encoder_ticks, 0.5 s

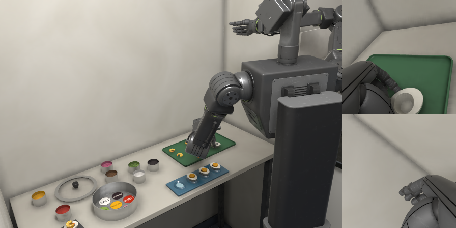R joints 129 37 -97 125 -136 62 10, 503 16 655, 51 86 -2, 83 -50 -25, 81, tips 13 -10 103, 18 89 104, 3 90 105, -11 90 102, -24 88 86. L joints 19 15 -27 76 39 -50 0, 536 91 26, -11 -28 -95, -94 34 0, 24, tips 13 -14 104, 13 -65 105, 6 -36 59, -8 -33 53, -18 -33 48. Torso joints 900. Base. Camera -883 573 871, 90 -16 -40, -20 -98 -6
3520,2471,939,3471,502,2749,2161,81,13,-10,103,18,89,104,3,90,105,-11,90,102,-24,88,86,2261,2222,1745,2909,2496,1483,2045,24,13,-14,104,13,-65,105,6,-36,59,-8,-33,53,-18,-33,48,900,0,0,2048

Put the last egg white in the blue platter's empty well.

3521,2471,939,3471,502,2749,2161,81,13,-10,103,18,89,104,3,90,105,-11,90,102,-24,88,86,2250,2290,1757,3049,2556,1381,2039,9,13,-19,103,13,-58,104,6,-37,56,-8,-33,51,-17,-34,46,900,0,0,2048
